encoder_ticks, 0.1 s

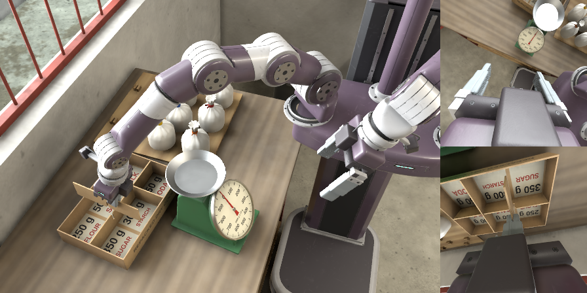R joints 47 52 14 64 -14 43 -120, 407 -612 938, -3 -21 -98, 99 -12 -1, 2. L joints -36 11 -4 109 26 45 -57, 364 -115 1197, 10 -46 -88, -98 -22 0, 94. Torso joints 754. Base. Camera 922 -148 1862, -63 -21 -75, -31 95 -1
2580,2644,2207,2772,1885,2539,682,2,1643,2178,2000,3293,2347,2559,1395,94,754,0,0,2048

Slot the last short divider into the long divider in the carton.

2577,2665,2212,2762,1883,2519,685,0,1643,2177,2000,3294,2348,2559,1394,94,754,0,0,2048
